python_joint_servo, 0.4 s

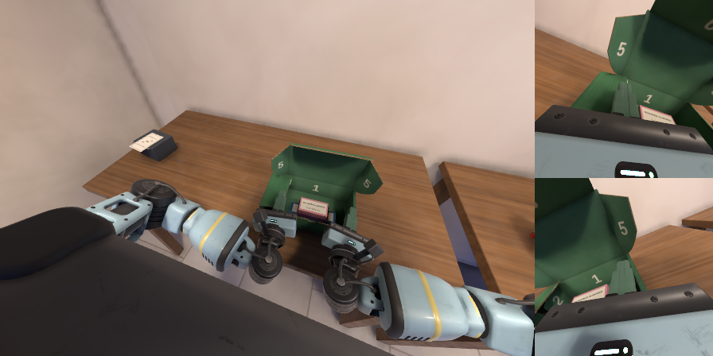R joints 83 28 -108 116 -36 -102 113, 505 -107 101, 100 -8 -3, -8 -99 -14, 0. L joints 78 26 -104 116 -38 -103 109, 496 96 101, 99 10 -2, 10 -98 14, 0. Torso joints 434. Base. Head 20 48. Camera 174 27 542, 63 23 -74, 34 -94 0
right.servo_j([1.445, 0.491, -1.890, 2.024, -0.620, -1.772, 1.981])
right.gripper.move(0.000)
left.servo_j([1.367, 0.461, -1.818, 2.017, -0.670, -1.791, 1.907])
left.gripper.move(0.000)
torso.move(0.434)
base.move(0.000, 0.000, 0.000)
head.move(0.349, 0.837)

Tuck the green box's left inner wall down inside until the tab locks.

right.servo_j([1.441, 0.490, -1.892, 2.017, -0.620, -1.769, 1.983])
left.servo_j([1.361, 0.461, -1.813, 2.014, -0.669, -1.786, 1.906])
